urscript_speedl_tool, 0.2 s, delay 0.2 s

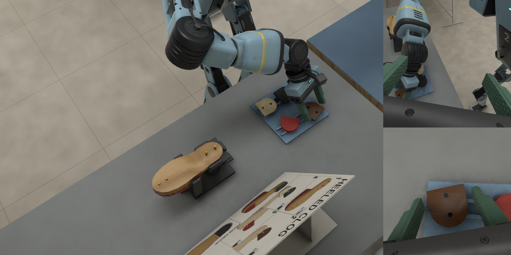R 298 994 612, 41 83 -38, -66 -2 -75, 70. L 362 685 848, -87 43 -23, -13 25 96, 110. Camera 1026, -6 87 49, 100 7 0

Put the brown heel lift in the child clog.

speedl(in_tool([0.000, 0.000, 0.000, 0.00, 0.00, 0.00]), a=5) # right
rq_move(155) # right
speedl(in_tool([0.000, 0.000, 0.000, 0.00, 0.00, 0.00]), a=5) # left
rq_move(0) # left
